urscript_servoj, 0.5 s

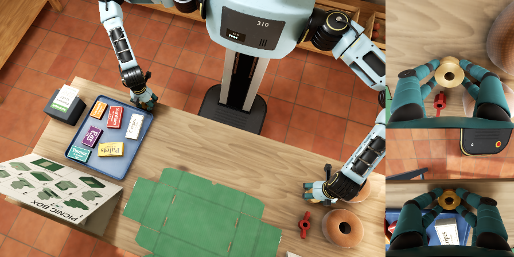R joints 70 85 -101 122 72 -65 -48, 342 -344 883, 0 1 -100, 1 100 1, 22, tips 19 -20 130, 19 19 130, -19 20 131, -19 -22 131. L joints 83 65 -106 83 90 -67 -62, 486 410 896, 0 0 -100, -17 99 0, 34, tips 19 24 130, 19 -26 131, -19 -29 131, -19 28 131. Torso joints 770. Base. Camera 745 57 1960, -31 -15 -94, -34 94 -3
servoj([1.2295, 1.4872, -1.7576, 2.1357, 1.2510, -1.1391, -0.8453]) # right
rq_move(204) # right
set_thumb([0.019, -0.020, 0.130]) # right
set_index([0.019, 0.019, 0.130]) # right
set_middle([-0.019, 0.020, 0.131]) # right
set_ring([-0.019, -0.022, 0.131]) # right
servoj([1.4470, 1.1315, -1.8489, 1.4451, 1.5698, -1.1769, -1.0807]) # left
rq_move(177) # left
set_thumb([0.019, 0.024, 0.130]) # left
set_index([0.019, -0.026, 0.131]) # left
set_middle([-0.019, -0.029, 0.131]) # left
set_ring([-0.019, 0.028, 0.131]) # left
set_torso([0.770])
set_base([0.000, 0.000, 0.0000])

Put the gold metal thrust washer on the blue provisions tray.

servoj([1.2133, 1.4773, -1.7642, 2.1190, 1.2354, -1.1209, -0.8436]) # right
rq_move(237) # right
set_thumb([0.019, -0.012, 0.127]) # right
set_index([0.019, 0.006, 0.126]) # right
set_middle([-0.019, 0.006, 0.126]) # right
set_ring([-0.019, -0.007, 0.126]) # right
servoj([1.4334, 1.1247, -1.8507, 1.4372, 1.5652, -1.1617, -1.0792]) # left
rq_move(211) # left
set_thumb([0.019, 0.019, 0.130]) # left
set_index([0.019, -0.017, 0.129]) # left
set_middle([-0.019, -0.018, 0.129]) # left
set_ring([-0.019, 0.018, 0.129]) # left
set_base([0.000, 0.000, -0.0001])
